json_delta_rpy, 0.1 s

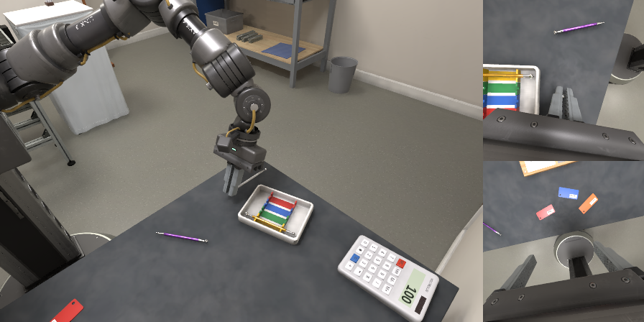R 455 47 210, 0 0 -100, 0 -100 0, 110. L 530 496 33, 5 -41 -91, -99 -13 0, 6. Camera 899 231 518, -58 48 -66, 67 74 -5

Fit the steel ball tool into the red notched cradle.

{"left": {"position": {"x": 2.1, "y": 1.1, "z": 5.7}, "rotation": {"roll": 0.0, "pitch": -0.1, "yaw": 3.9}, "grip": 0.00}}
